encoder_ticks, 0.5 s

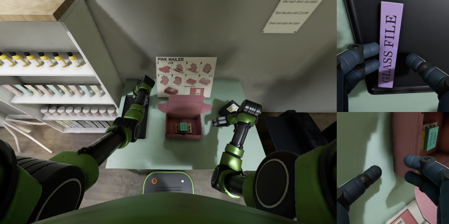R joints 26 2 109 1 -107 -115, 442 -301 107, 6 63 -77, -3 77 63, 28, tips 0 -23 145, 12 22 146, -12 22 146. L joints -9 34 51 -40 -86 -87, 665 199 31, 0 0 -100, 17 99 0, 32, tips 0 25 145, 12 -24 146, -12 -24 147. Torso joints 672. Base. Head 0 60. Camera 101 -1 861, 50 0 -87, 0 -100 0
2343,2066,3289,2062,834,743,28,0,-23,145,12,22,146,-12,22,146,1945,2433,2630,1591,1072,1056,32,0,25,145,12,-24,146,-12,-24,147,672,0,0,2048,2049,2731

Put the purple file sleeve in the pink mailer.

2343,2066,3288,2061,834,744,28,0,-23,145,12,22,147,-12,22,146,1952,2438,2609,1590,1089,1061,33,0,26,145,12,-25,146,-12,-24,147,672,0,0,2048,2049,2731
